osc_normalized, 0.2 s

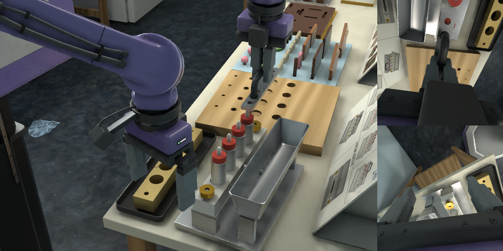R 517 -75 195, 0 0 -100, -99 16 0, 94. L 508 279 220, 0 1 -100, -99 -13 0, 12. Base. Camera 901 -550 724, -47 68 -57, 83 55 -3

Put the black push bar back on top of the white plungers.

[0.000, 0.000, 0.000, 0.000, 0.000, 0.000, -1.00, 0.018, -0.290, 0.014, 0.007, 0.000, -0.024, 0.99, 0.000, 0.000, 0.000]
